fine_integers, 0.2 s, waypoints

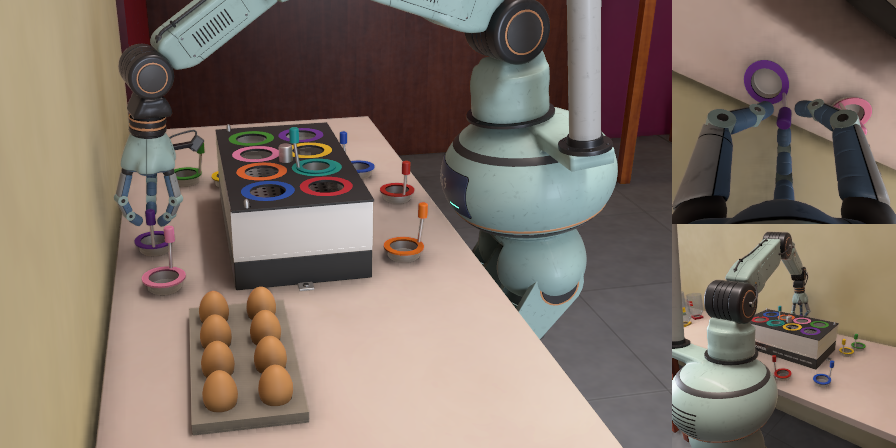R 643 112 86, 7 -6 -100, 7 100 -5, 29, tips 0 -22 147, 20 11 147, -19 11 146. Base. Camera 584 1468 655, -17 -90 -41, -98 19 -1
64335,11231,8604,1010,30654,-873,2930,0,-2245,14685,2007,1134,14702,-1936,1138,14640,0,0,0

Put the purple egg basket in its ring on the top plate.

64333,11239,8619,1011,30653,-868,1487,0,-1645,14685,1507,834,14702,-1036,638,14640,-15,-13,-1
